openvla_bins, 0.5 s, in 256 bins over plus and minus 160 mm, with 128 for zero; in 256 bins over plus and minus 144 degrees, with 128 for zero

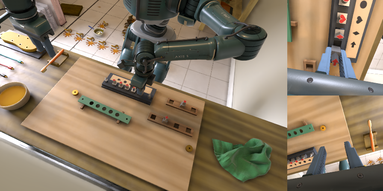R -338 -156 542, -8 53 84, -88 -43 19, 40. L -10 -24 671, -8 53 84, 45 -74 50, 18. Base. Camera 1486, 8 -53 -84

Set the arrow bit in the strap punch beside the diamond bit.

128 128 128 128 128 128 93 125 128 137 128 126 126 28 128 128 128
